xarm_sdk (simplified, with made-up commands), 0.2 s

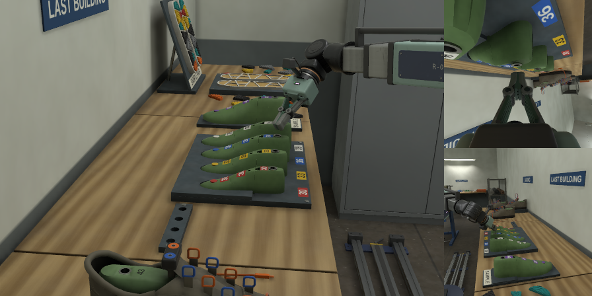R 520 -298 110, 46 61 -64, -79 61 2, 0. Camera 547 1041 517, 8 -94 -34, -100 -9 2
arm.set_servo_cartesian([519.6, -298.1, 110.4, 178.7, 50.1, -128.5])
arm.set_gripper_position(0)

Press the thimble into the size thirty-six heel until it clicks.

arm.set_servo_cartesian([521.5, -294.5, 114.4, 179.8, 21.4, -120.1])
